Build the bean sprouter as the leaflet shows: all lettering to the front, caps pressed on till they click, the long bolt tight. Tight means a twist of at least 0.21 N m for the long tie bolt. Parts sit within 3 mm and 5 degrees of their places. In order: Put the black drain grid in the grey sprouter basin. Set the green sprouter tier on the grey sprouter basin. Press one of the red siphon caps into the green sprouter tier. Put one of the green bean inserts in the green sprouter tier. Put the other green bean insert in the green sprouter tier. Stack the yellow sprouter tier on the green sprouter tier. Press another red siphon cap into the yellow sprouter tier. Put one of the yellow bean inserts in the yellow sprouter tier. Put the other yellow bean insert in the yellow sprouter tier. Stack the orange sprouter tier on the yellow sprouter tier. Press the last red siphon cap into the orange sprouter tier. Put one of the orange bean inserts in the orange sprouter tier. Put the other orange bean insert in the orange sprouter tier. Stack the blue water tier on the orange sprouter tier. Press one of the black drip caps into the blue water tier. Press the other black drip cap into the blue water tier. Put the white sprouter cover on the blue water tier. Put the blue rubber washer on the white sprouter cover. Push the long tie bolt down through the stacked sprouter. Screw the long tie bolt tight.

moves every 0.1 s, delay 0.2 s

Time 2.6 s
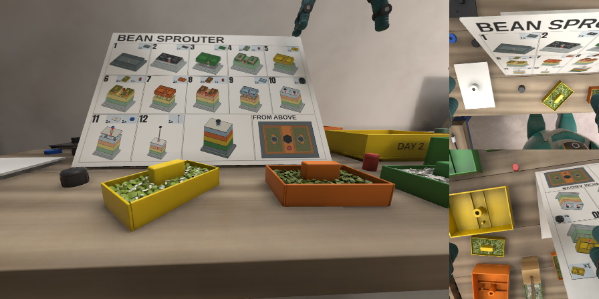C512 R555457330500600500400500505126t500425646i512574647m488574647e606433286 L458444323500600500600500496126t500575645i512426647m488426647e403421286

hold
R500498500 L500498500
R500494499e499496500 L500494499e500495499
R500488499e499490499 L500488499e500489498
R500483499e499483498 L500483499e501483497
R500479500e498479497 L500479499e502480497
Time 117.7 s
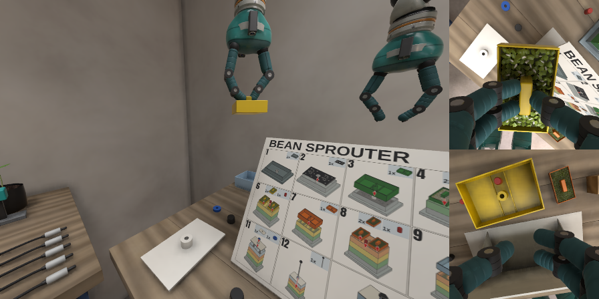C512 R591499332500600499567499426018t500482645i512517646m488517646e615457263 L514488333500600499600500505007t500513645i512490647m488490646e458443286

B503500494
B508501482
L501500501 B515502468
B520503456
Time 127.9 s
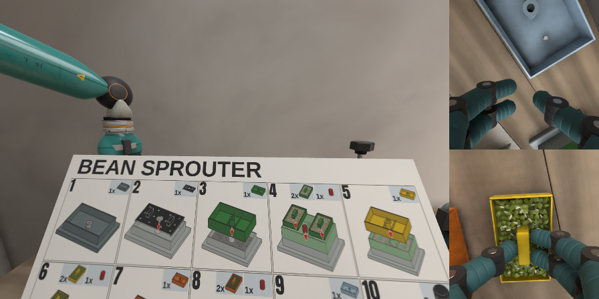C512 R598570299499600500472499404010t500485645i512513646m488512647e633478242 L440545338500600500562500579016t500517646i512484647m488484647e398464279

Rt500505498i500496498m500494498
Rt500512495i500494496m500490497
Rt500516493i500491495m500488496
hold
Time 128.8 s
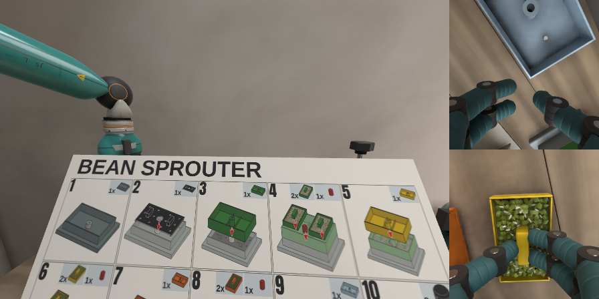C512 R598570299499600500472499404007t500487645i512511646m488510646e633478242 L440545338500600500562500579016t500517646i512484647m488484647e398464279

R496452501500486500500
R494448502500484500500
R492447503499483500500e499478497
R490446503499483500500
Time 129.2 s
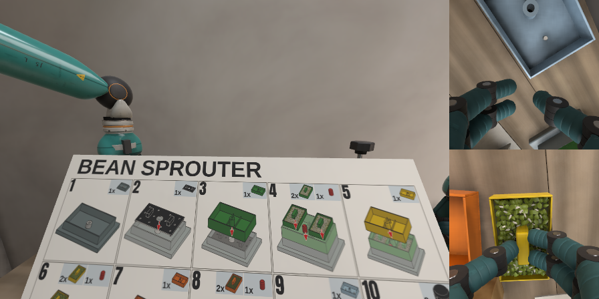C512 R598556299499600500485500401007t500487645i512511646m488510647e634470239 L440545338500600500562500579016t500517646i512484647m488484647e398464279

R488446503499483500500
R485448504500483500500 L500501500
R482449506500483500500
R476452507499483499500
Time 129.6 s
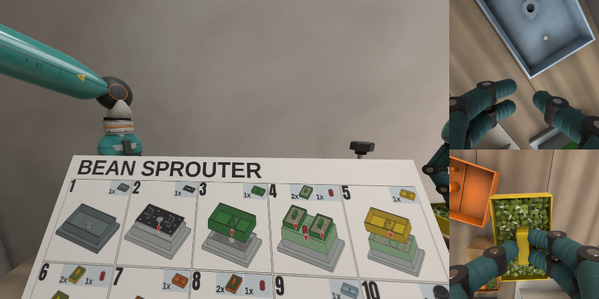C512 R593530301499600500513500401007t500487645i512511646m488510647e634462238 L440546338500600500562500579016t500517646i512484647m488484647e398464279

R471455509499483499500
R465460511500483500500e482488527
R460466512500483500500e478488530
R455474513500483500500e473494535
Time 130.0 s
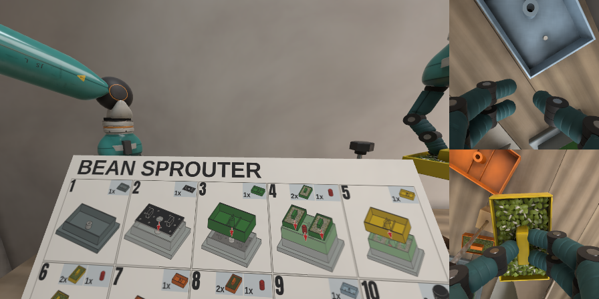C512 R585512303500600499535499406007t500487645i512511646m488510647e629458245 L440546338500600500562500579016t500517646i512484647m488484647e398464279

R451483515500483500500e469497537
R449492516500483500500
R448499516500483500500
R448505515500483500500
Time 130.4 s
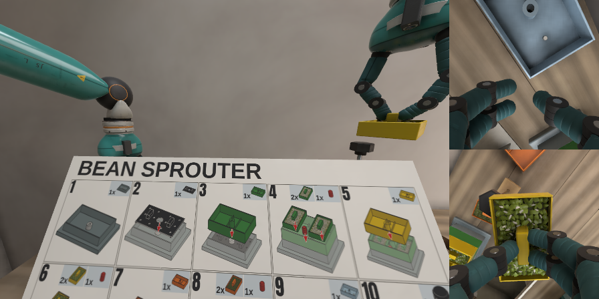C512 R564498309500600499560499420007t500487645i512511646m488510647e618455260 L440546338500600500562500579016t500517646i512484647m488484647e398465279

R448510515500483500500
R449514515500483500500m500488495
R450517515500483500500
R451520515501483501500
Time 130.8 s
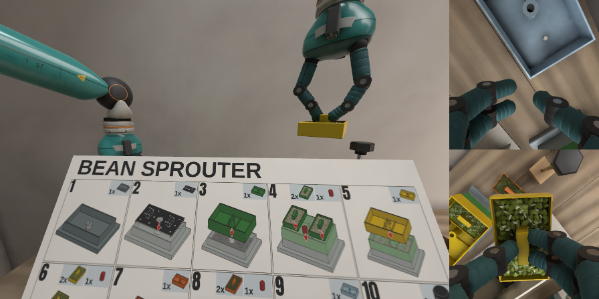C512 R542499316501600499579498438007t500487645i512511646m488510647e601456274 L440546338500600500562500579016t500517646i512484647m488484647e398464279

R452522514501483501500
R454524514501483500500
R454526514501483500500
R455527513500483500500
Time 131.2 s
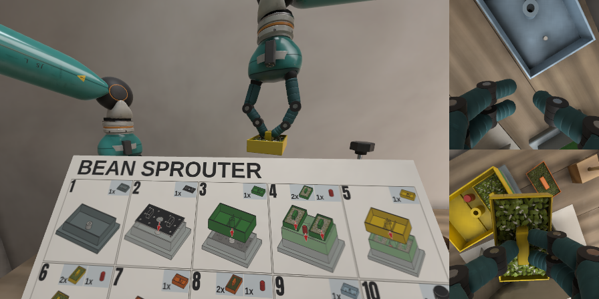C512 R520508322501600499592498460007t500487645i512511646m488510647e583460283 L440546338500600500562500579016t500517646i512484647m488484647e398464279

R455529513500483500500
R458530513501484501500
R463530511501485501500
R473526508501488500500
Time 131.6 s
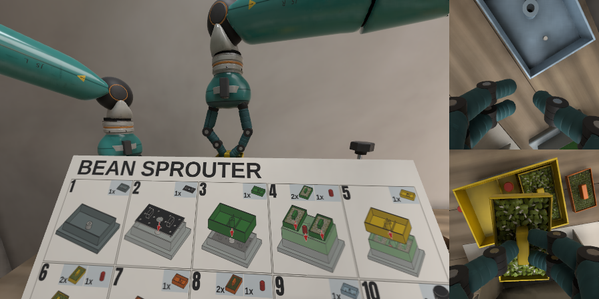C512 R501519328502600499599498485007t500487645i512511646m488510647e562466287 L440546338500600500562500579016t500517646i512484647m488484647e398464279

R483520506501491500500
R492511503
hold
hold
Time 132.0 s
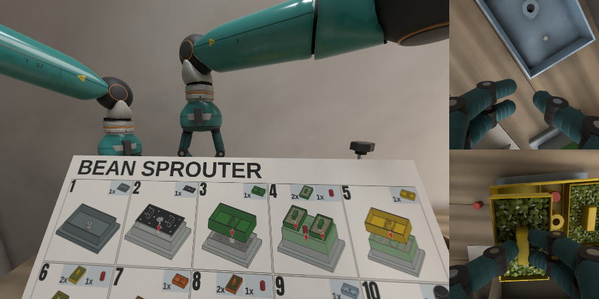C512 R488530331502600500600498504007t500487645i512511646m488510647e548472287 L440546338500600500562500579016t500517646i512484647m488484647e398464279

hold
hold
hold
R501503502499498500500
R501506503498498500500
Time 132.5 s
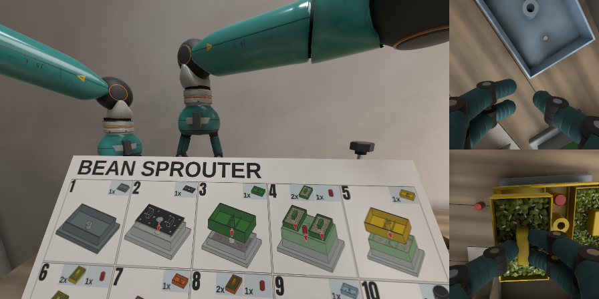C512 R488531332502600501600498504007t500487645i512511646m488510647e547473287 L440546338500600500562500579016t500517646i512484647m488484647e398464279

R501508502498499499500
R500510500
R500516500
R500521500
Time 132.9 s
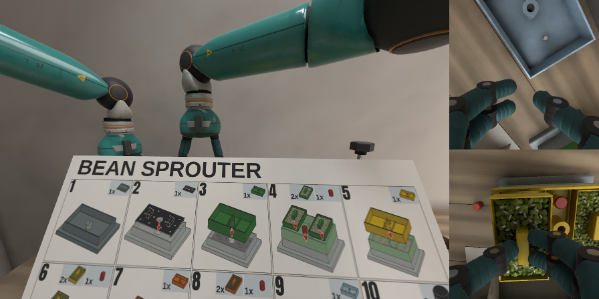C512 R488534332502600499600498506007t500487645i512511646m488510647e546474286 L440546338500600500562500579016t500517646i512484647m488484647e398464279

R501520500
R500514500
R500511500
R500510500t500513495i500492497m500487494
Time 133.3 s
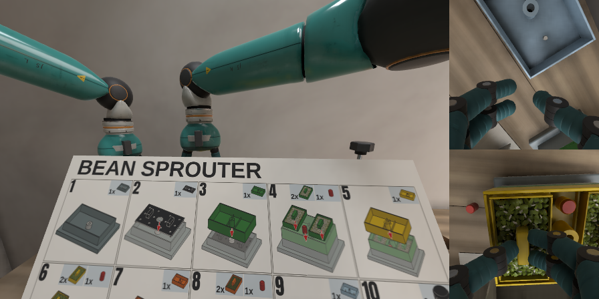C512 R488541332503600499600497506007t500487645i512511646m488510647e545478286 L440546338500600500562500579016t500517646i512484647m488484647e398464279

R500506500
hold
hold
hold
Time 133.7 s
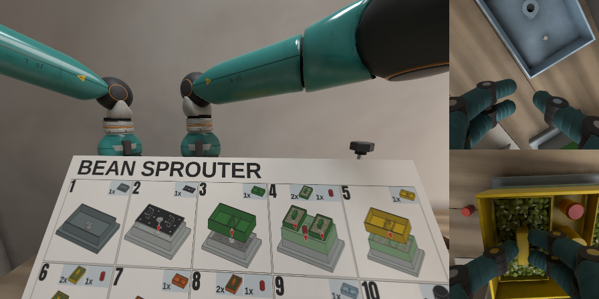C512 R488545332503600499600497506007t500487645i512511646m488510646e545480286 L440546338500600500562500579016t500517646i512484647m488484647e398464279

hold
hold
R501501500
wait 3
Rt500507497i500496498m500493497
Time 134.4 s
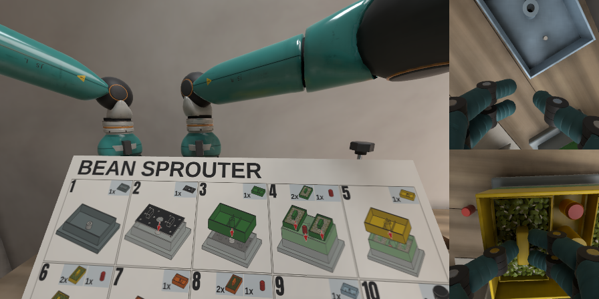C512 R488545332503600499600498506009t500485645i512512646m488511647e545480286 L440546338500600500562500579016t500517646i512484647m488484647e398464279

Rt500499500i500499500m500499500
Rt500498500i500502500m500502500
Rt500497500i500503500m500503500
hold
Ri500502500
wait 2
R499489499t500498501 L502490502501496501500t500507500i500492500m500492500
R501477499 L503479503501491501500t500510500i500489500m500489500
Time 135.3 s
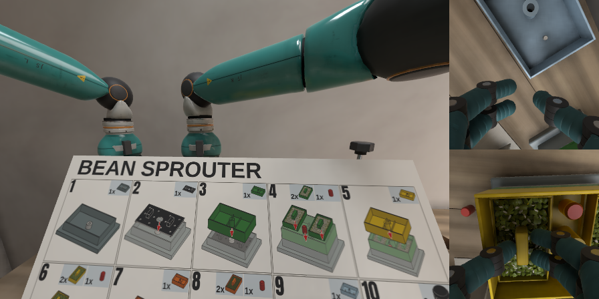C512 R489545332503600499600497506013t500484645i512514646m488513647e545480286 L440546338500600500562500579016t500517646i512484647m488484647e398464279

R509467495t500500501i500501500m500502500 L504467504501486502500
R518465488t500501500 L504461503501483503500
R526463482500499501500 L504456503502482503500
R531463478m500501500 L503454502501481503500
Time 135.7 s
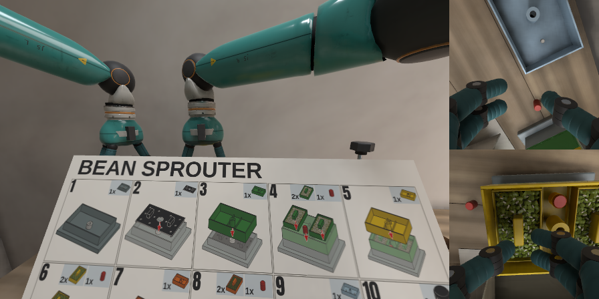C512 R491535331503600499600497506015t500483646i512515646m488514647e549476287 L442536339498600501549500587035t500526646i512475647m488475647e399461279

R534464477 L503454502501481503500
R536466476 L504455503501481503500
R537467475 L504457503500482503500e515478501
R537468474 L504460503500483503500
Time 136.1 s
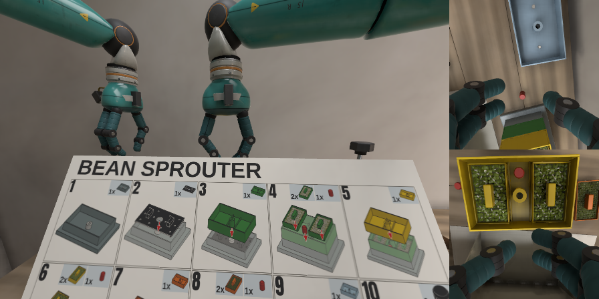C512 R504520322501600500600499507015t500483646i512515646m488515647e567467287 L443516340493600503523499597037t500527646i512474647m488474647e401452278

R538470474500500501500 L504468503500487503500
R539472474 L503479503500491502500
R539477473 L502490502500495501500
R537481474
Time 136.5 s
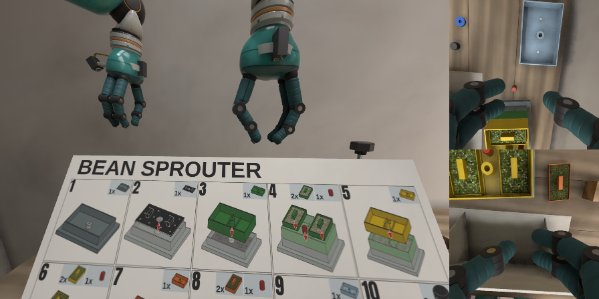C512 R520506310500600500600500507015t500483646i512515646m488515647e586461282 L444500341489599501501499600037t500527646i512474647m488474647e407443279

R531488479
R523494485
R512498492
hold
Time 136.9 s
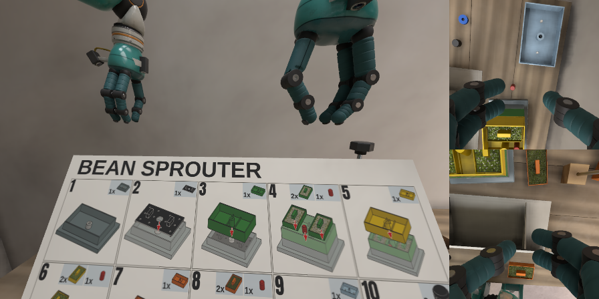C512 R534499301500600500600500507015t500483646i512515646m488515647e602457274 L445498341488599500497499600037t500527646i512474647m488474647e409443279

hold
hold
L500499500
B499497495
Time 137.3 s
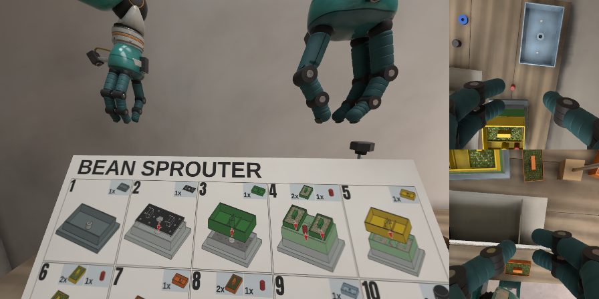C512 R537499299500600499600500507015t500483646i512515646m488515647e605457272 L445499341488599500498499600037t500527646i512474647m488474647e409443279

B498493486
B497488476
B496483467
B494479458
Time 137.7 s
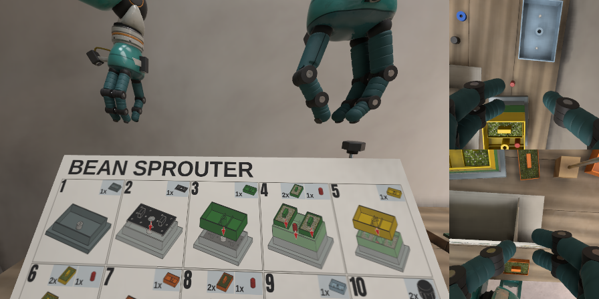C512 R537499299500600499600500507015t500483646i512515646m488515647e604457273 L445498341488599500498499600037t500527646i512474647m488474647e408442278

B493475450
B492472443
R501500499 B491469437
B489466432
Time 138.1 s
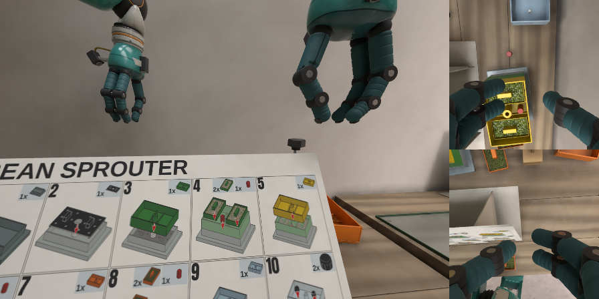C512 R537499299500600499600500507015t500483646i512515646m488515647e602457275 L445498341488599500498500600037t500527646i512474647m488474647e406442277

B489465428
L500499499500500500500 B489464426
L500500499 B489463425
B488463426
